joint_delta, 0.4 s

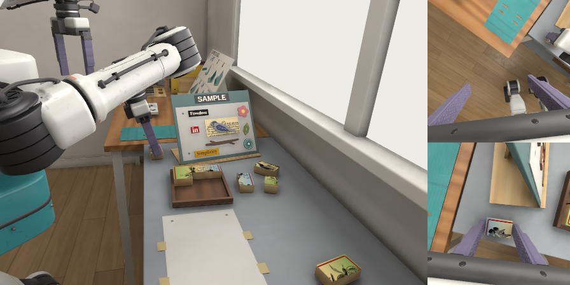R joints 107 6 -110 85 -86 81 -66, 504 -24 31, 22 -17 -96, -60 -80 0, 62. L joints 131 44 -103 95 -59 103 -129, 427 227 244, 0 0 -100, 0 -100 0, 128. Torso joints 208. Base. Camera -113 -662 422, 77 51 -39, 56 -82 3

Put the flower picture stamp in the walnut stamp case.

R507501506500506507497486 L500500500501500500500500 B500500500
